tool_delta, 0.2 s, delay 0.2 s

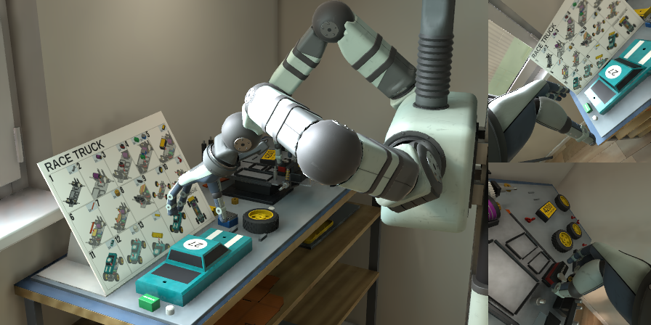R 100 657 1822, 2 100 0, 49 -1 87, 31, tips 13 9 104, 12 69 105, 5 36 62, -9 34 55. L -90 558 1248, -1 100 0, 88 1 -47, 81, tips 13 10 103, 18 -89 104, 3 -89 105, -11 -90 102. Base. Camera 772, 0 35 94, 100 1 0

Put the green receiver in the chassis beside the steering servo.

R499500465500500500499t500500500i501501500m500500500r500500500 L500500500
